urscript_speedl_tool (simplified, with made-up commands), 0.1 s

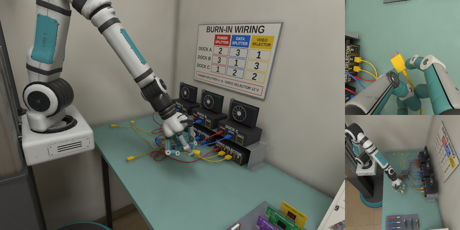R 89 368 607, 57 81 -15, -77 59 24, 39, tips 0 28 99, 16 -2 146, 16 22 108, -16 22 108, -15 -2 145. Base. Camera 1305, 2 36 93, 100 -6 0

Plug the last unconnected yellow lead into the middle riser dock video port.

speedl(in_tool([-0.006, -0.053, 0.050, 0.01, -0.23, -0.31]), a=5)
rq_move(193)
set_thumb([0.000, 0.000, 0.000])
set_index([0.000, 0.000, 0.000])
set_middle([0.000, 0.000, 0.000])
set_ring([0.000, 0.000, 0.000])
set_little([0.000, 0.000, 0.000])
set_base([0.000, 0.000, 0.00])
